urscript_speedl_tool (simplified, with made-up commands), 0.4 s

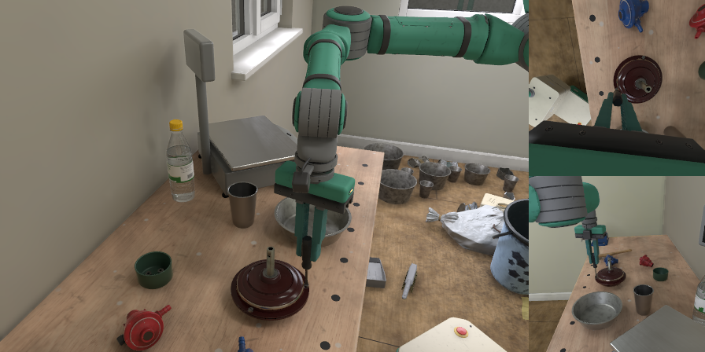R 86 507 602, 0 100 -1, -87 0 50, 17. Camera 637, 0 50 87, 100 -1 0

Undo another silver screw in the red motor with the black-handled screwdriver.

speedl(in_tool([0.005, -0.006, 0.004, 0.01, -0.02, -1.93]), a=5)
rq_move(239)
